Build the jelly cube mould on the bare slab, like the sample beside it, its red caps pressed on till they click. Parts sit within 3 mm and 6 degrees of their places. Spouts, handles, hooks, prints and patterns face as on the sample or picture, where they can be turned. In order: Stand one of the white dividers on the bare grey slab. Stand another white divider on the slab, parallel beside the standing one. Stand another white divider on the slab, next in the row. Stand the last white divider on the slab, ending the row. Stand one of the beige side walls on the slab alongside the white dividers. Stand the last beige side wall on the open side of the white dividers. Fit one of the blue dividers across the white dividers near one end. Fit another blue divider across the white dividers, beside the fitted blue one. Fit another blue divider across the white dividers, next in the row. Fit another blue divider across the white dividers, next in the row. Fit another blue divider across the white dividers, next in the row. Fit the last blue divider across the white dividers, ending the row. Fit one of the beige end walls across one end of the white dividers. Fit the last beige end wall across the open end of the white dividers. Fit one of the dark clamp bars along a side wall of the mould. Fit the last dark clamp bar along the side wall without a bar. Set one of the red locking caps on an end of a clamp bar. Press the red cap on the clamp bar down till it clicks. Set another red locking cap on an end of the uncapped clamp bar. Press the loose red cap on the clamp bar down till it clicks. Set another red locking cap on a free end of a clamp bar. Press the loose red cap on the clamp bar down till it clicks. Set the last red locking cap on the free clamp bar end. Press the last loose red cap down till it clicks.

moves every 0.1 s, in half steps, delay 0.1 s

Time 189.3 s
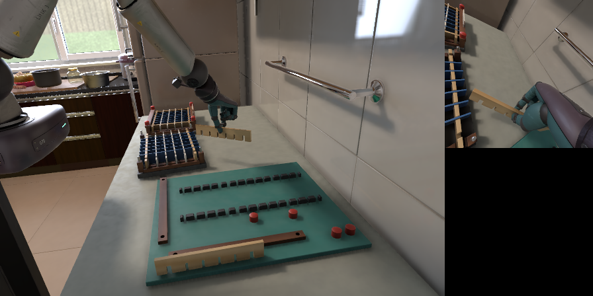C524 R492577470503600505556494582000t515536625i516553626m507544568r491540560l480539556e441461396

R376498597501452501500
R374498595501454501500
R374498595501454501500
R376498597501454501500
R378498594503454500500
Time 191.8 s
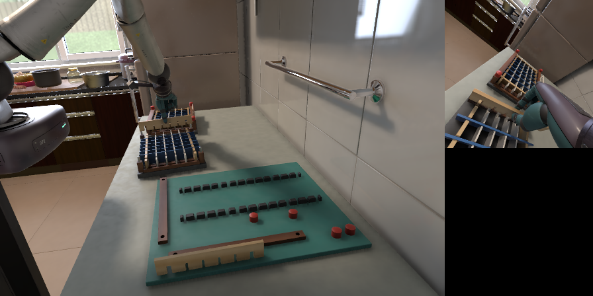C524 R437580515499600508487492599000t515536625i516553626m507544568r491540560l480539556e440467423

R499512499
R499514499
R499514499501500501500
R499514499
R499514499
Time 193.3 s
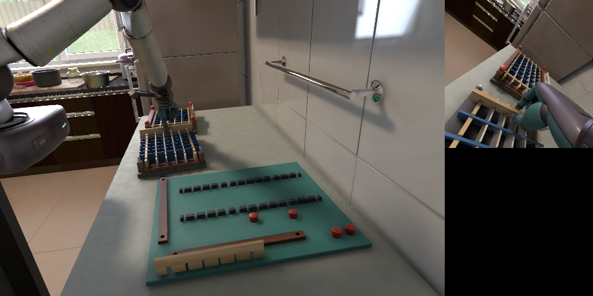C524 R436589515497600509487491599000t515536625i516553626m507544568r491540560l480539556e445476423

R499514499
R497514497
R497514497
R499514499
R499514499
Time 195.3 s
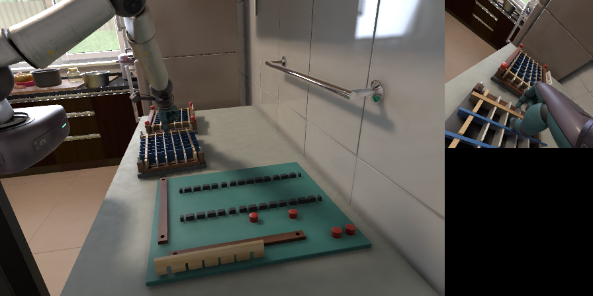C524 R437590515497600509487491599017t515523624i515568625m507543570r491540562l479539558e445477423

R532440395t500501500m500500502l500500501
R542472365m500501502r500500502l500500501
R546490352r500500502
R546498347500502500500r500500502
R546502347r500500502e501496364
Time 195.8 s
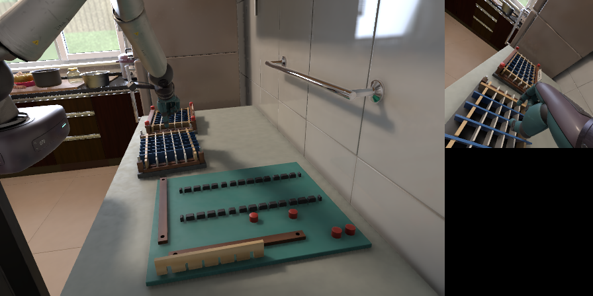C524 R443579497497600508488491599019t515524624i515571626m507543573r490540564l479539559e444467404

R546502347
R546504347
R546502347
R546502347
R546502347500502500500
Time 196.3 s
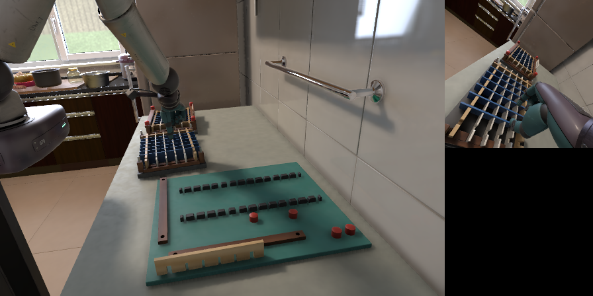C524 R452579468497600509489491599019t515524624i515571626m507543574r490540566l479539559e443466378

R546504347
R547504345e453500407
R548504346e452498417
R548502346499502499500e452500426
R547502348
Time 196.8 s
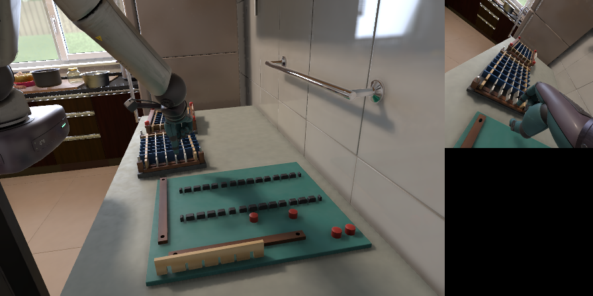C524 R461580439498600509490491599019t515524624i515571626m507543574r490540566l479539559e434467357

R546502347
R546504347
R547504348
R547504348
R547502348499502501500
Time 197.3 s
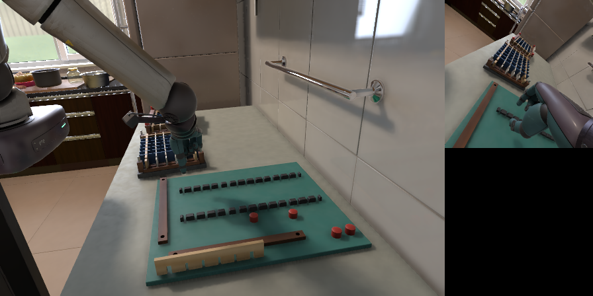C524 R470581410499600509490491599019t515524624i515571626m507543574r490540566l479539559e426469344

R546502349
R546502349
R544502351499502499500
R543504355
R540506364
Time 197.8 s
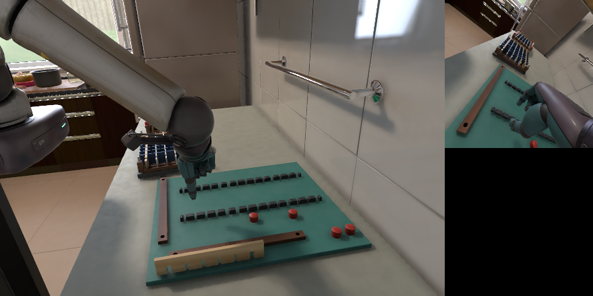C524 R480581381498600509491491599019t515524624i515571626m507543574r490540566l479539559e422474336

R538512378
R532518392
R525528413
R520536433
R512540456
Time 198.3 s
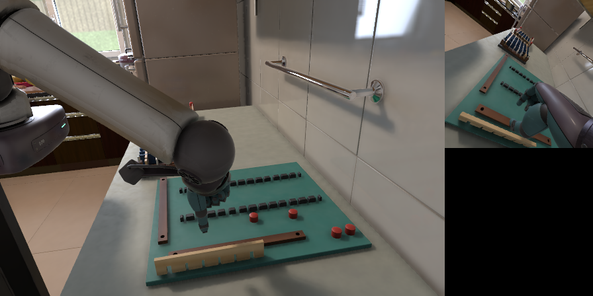C524 R487584357499600509492491599019t515524624i515571626m507543574r490540566l479539559e423483331

R507538476
R501528490500502500500
hold
hold
hold
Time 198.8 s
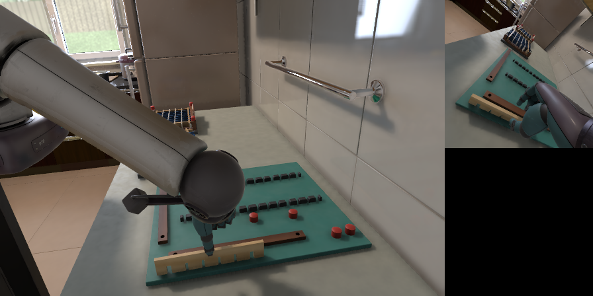C524 R489591352499600509492491599019t515524624i515571626m507543574r490540566l479539559e425490330

hold
R499498501
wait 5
R499496504
hold
hold
R499498501
hold
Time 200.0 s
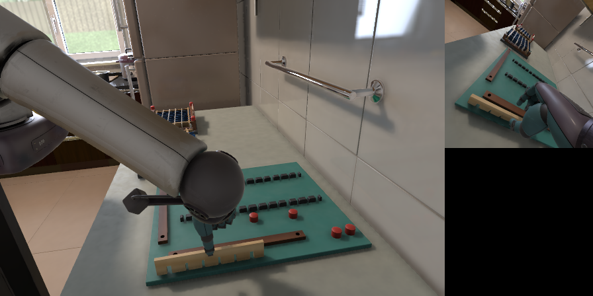C524 R489591352499600509493491599019t515524624i515571626m507543574r490540566l479539559e425490330

hold
R497512500499500499500t500504500i501492499
R497526500
R497540500t500504500
R499542501t500504500i500496500
R499532501i500497500
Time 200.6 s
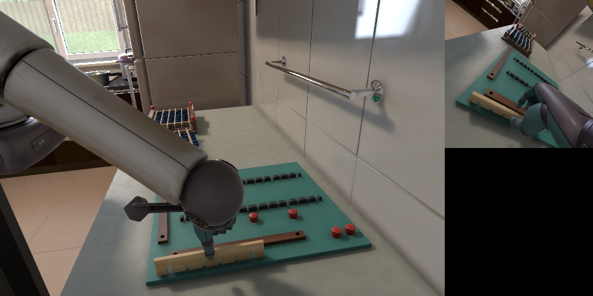C524 R489595352499600508493492599011t515528624i516563625m507544574r490540566l479539559e425492330

Rt500504500i500496500
Rt500504500i500496500
Rt500504500i500496500
Rt500504500i501496500
Rt500504500i501496500
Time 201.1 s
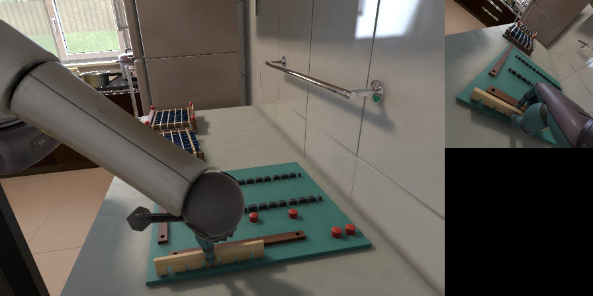C524 R489598352499600508493492599002t515534624i516558625m507544574r490540566l479539559e426495329

Rt500504500i501496500
Rt500502500i500499500
Rt500503499i500496499r500500499
Rt500508497i501492497m500500497r500500497l500501498
Rt501509497i502490496l501500497
Rt501510497i502490496m500500497r500500497l501500497
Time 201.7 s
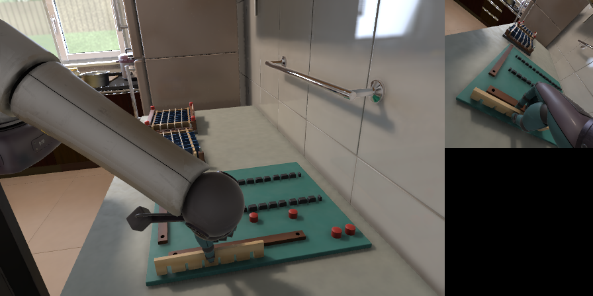C524 R489598352499600508493492599000t515536624i516555626m507544573r490540565l479539559e426495329

Rm500500497r500500498l502499499
hold
hold
Rl501499501
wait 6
R499478501
R499454501
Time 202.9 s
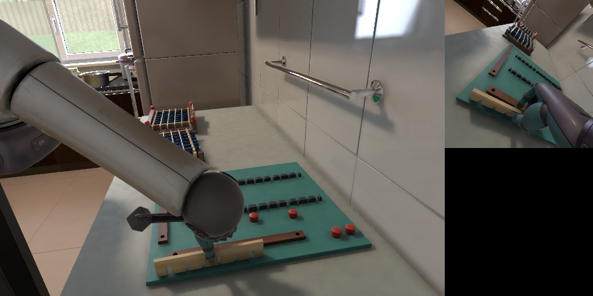C524 R489598352499600508493492599000t515537624i517554625m507544569r490540562l480538557e426495329

R497418506
R492394514
R482392544500498500500
R470408580
R459440611
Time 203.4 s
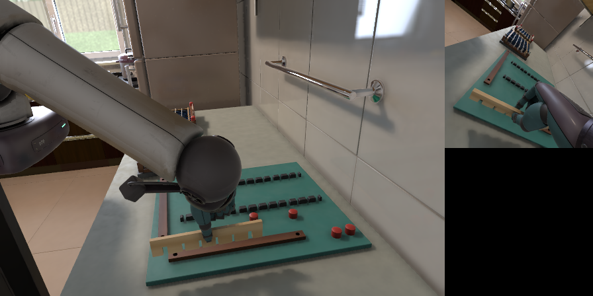C524 R488584353500600508493492599000t515537624i517554625m507544569r490540562l480538557e423484331

R451468631500498500500
R447486641500498500500
R444494644
R446498645500498500500e506456540
R444498644500498500500
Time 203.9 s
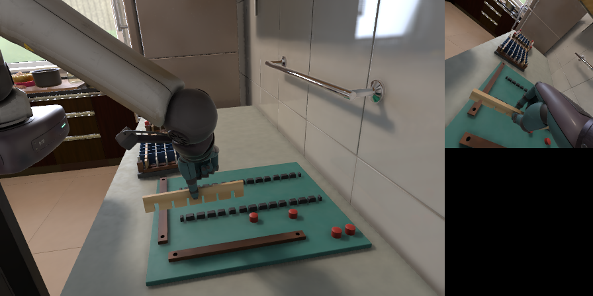C524 R480577377499600508491492599000t515537624i517554625m507544569r490540562l480538557e419471336

R446498645500496500500
R444498644
R444498644
R444498644
R446498645503498500500
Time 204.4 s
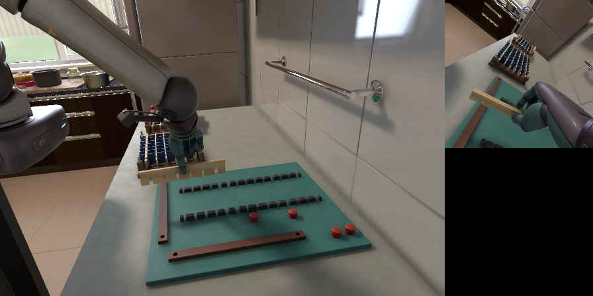C524 R470577404499600507489493599000t515537624i517554625m507544569r490540562l480538557e422465344

R444500644
R446498642501496499500
R446498639
R450498632
R452498624500498500500
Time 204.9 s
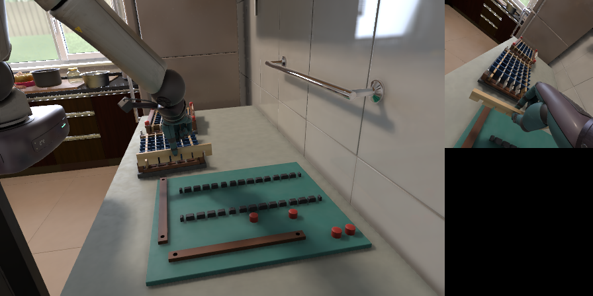C524 R460577432499600508488492599000t515537624i517554625m507544569r490540562l480538557e429463354

R457498611
R462498600
R466502587
R471508573
R477516553
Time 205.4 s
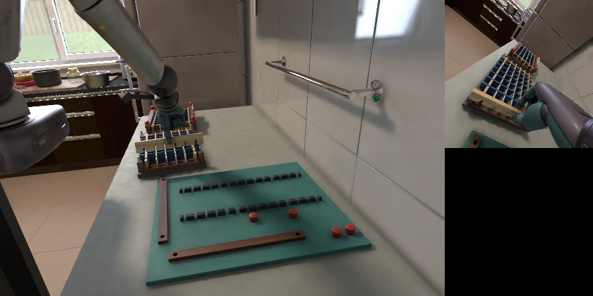C524 R453577453499600507487493599000t515537624i517554625m507544569r490540562l480538557e436463367

R484520534
R490516519
hold
hold
hold
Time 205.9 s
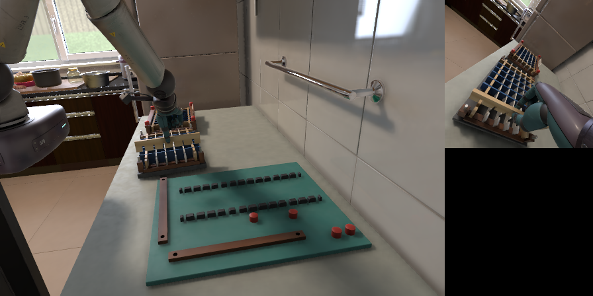C524 R450580461498600507487492599000t515537624i517554625m507544569r490540562l480538557e440466373

R499500499
hold
R499500499500498500500
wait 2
R499498499
hold
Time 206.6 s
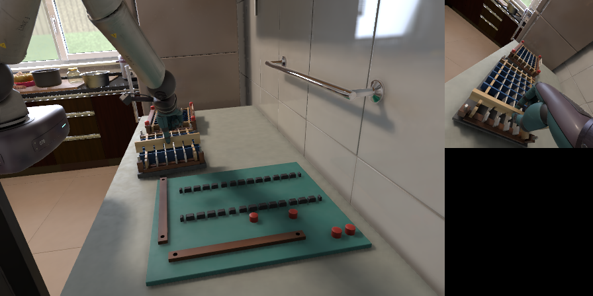C524 R450580461498600507486492599000t515537624i517554625m507544569r490540562l480538557e441466373

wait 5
R499498496
hold
hold
hold
R499500499
hold
hold
R499502499
R499506499501502499500
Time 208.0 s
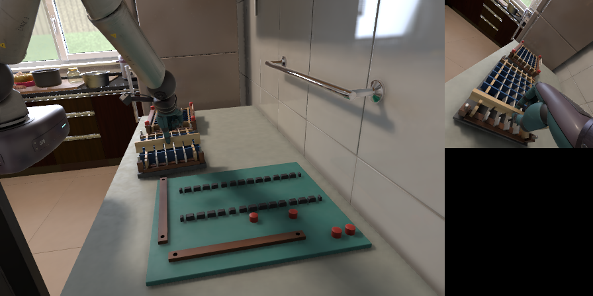C524 R450580460498600507486492599000t515537624i517554625m507544569r490540562l480538557e441466373

R499510499
R499512499500504497500
R497514500
R497514500499504499500
R499516501
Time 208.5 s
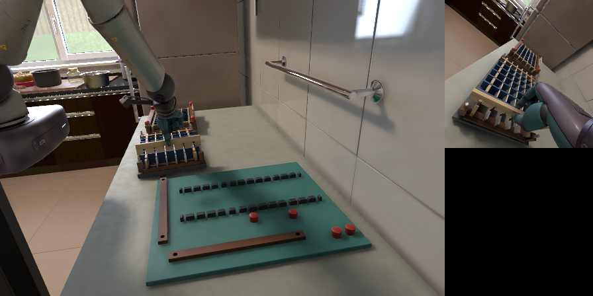C524 R450582461500600507488493599000t515537624i517554625m507544569r490540562l480538557e442468372

R500514500500504497500
R500514500
R499514499
R497516500
R497516500
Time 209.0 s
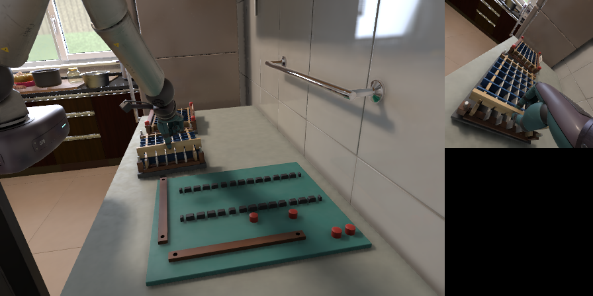C524 R450586461501600507489493599000t515537624i517554625m507544569r490540562l480538557e443470373

R499516499
R499514499
R499514499
R499514499
R499516499
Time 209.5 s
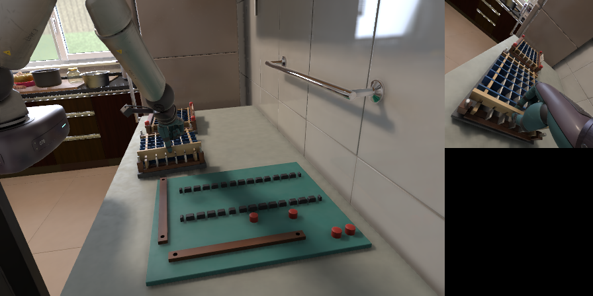C524 R450589461501600507489493599000t515537624i517554625m507544569r490540562l480538557e445473373

R499516499
R499516499
R499514499
R499514499
R499514499
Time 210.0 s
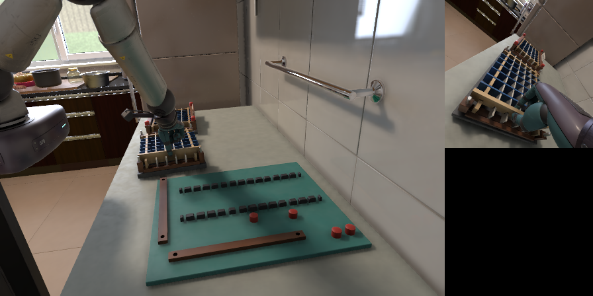C524 R450592461501600507489493599000t515537624i517554625m507544569r490540562l480538557e447476373

R499514499
R499514499
R499514499
R499512499
hold
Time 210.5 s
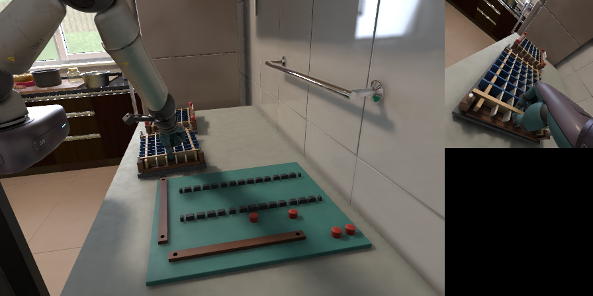C524 R450595461501600507489493599000t515537624i517554625m507544569r490540562l480538557e448478372

hold
hold
hold
R499500499t501507498i501493498l500499501
R499502499t500502499i500498499l500500501
Rt500499500i500501500l500501500
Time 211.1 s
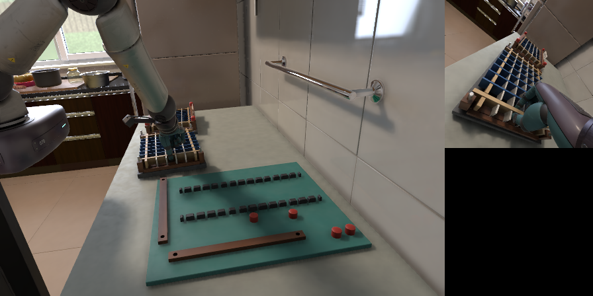C524 R450596461501600507489493599000t515537624i517554625m507544569r490540562l480537557e449480372

R499498499t500496500i500503500l500501499
R499480499t500495500i499506500
R499456499t500482500i499520500m500500503r500500502l500500501
R501422493i499519500m500499503e460426498
R508400480m500499503e442408491
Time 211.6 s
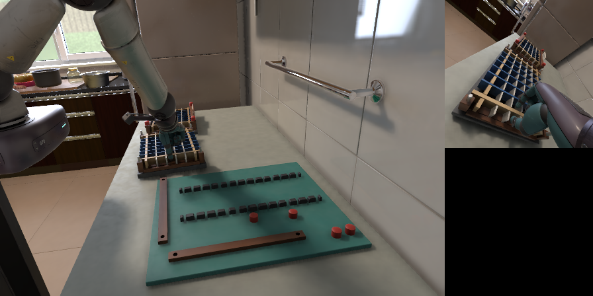C524 R450593461501600507490493599016t515525624i516568626m507544570r490540563l479538558e448478372

R526410447m499500503r500500502l500501501
R542436413499500501500i499501500
R558466386r500500502
R567486373l500500501
R569498366
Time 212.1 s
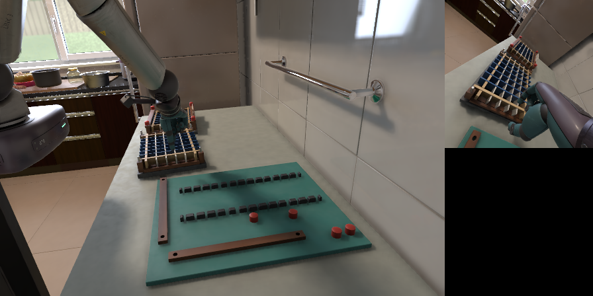C524 R457579448501600507490493599029t515517624i515577625m506543574r491540566l479539559e437465366

R570502365499498501500
R570504365e475508448
R570504365497498500500e479512455
R570504365497500500500
R570504365497500500500
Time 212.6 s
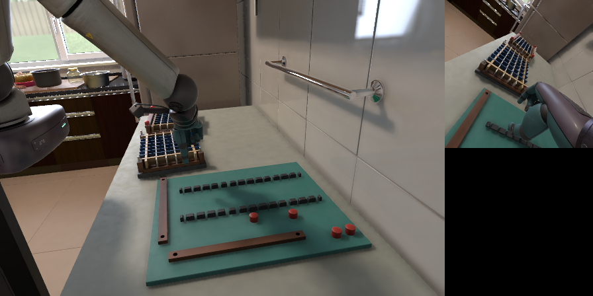C524 R471580423500600506489494599029t515517624i515577625m506543574r491540566l479539560e431466353

R570504365497500500500
R570506365
R570504365497500500500
R570504365
R569504366497500500500
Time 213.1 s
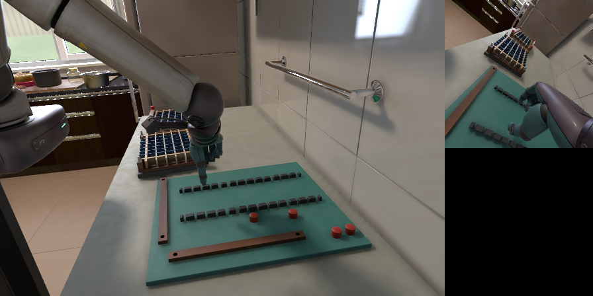C524 R484581397500600505489495599029t515517624i515577625m506543574r491540566l479539560e429471345

R567506367497498500500
R564512376497498500500
R560522386
R551536402497500500500
R541546420
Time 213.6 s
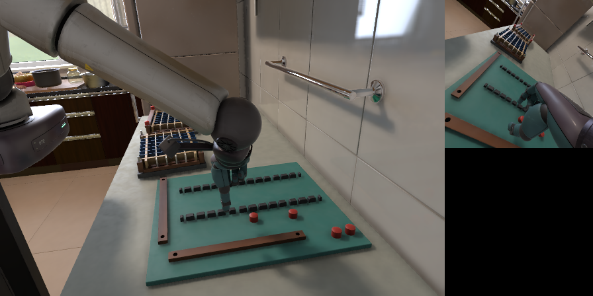C524 R497583372500600504488496599029t515517624i515577625m506543574r491540566l479539560e431481340

R527554443497500500500
R518558464
R510554481
R504546490
R500530497
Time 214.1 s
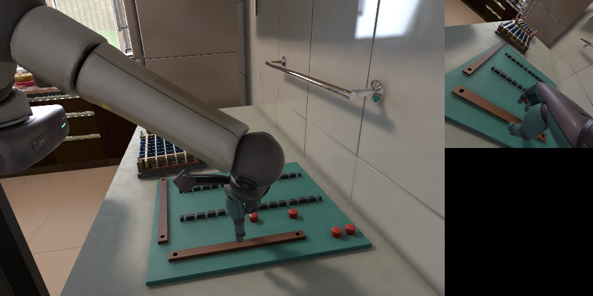C524 R502594363499600503488497599029t515517624i515577625m506543574r491540566l479539560e436493339

hold
hold
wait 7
R497498503
hold
hold
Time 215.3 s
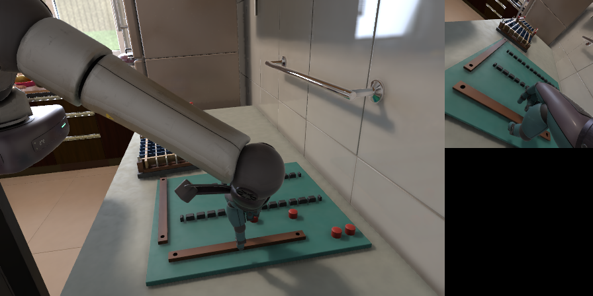C524 R502597363500600503488497599029t515517624i515577625m506543574r491540566l479539560e437496339

hold
R499516501t500505500i500495500
R499530501
R499536501t500505500i500495500
R499530501t500504500i500495500
